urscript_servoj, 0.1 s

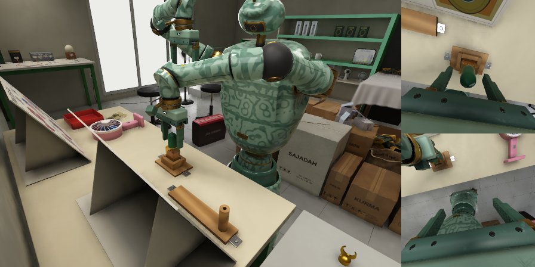R joints 143 39 -90 112 -95 125 -147, 384 -148 318, 0 0 -100, 0 -100 0, 110. L joints 121 1 -113 73 141 -90 92, 542 -25 102, 0 1 -100, 0 -100 -1, 70. Torso joints 229. Base. Camera 912 485 444, -63 -64 -45, -72 69 2
servoj([2.5041, 0.6809, -1.5781, 1.9595, -1.6546, 2.1855, -2.5676]) # right
rq_move(0) # right
servoj([2.1110, 0.0099, -1.9677, 1.2717, 2.4659, -1.5754, 1.6085]) # left
rq_move(94) # left
set_torso([0.229])
set_base([0.000, 0.000, 0.0000])

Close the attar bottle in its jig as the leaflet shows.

servoj([2.5043, 0.6814, -1.5774, 1.9611, -1.6541, 2.1853, -2.5661]) # right
servoj([2.1616, 0.0129, -1.9445, 1.2638, 2.5280, -1.6333, 1.6212]) # left
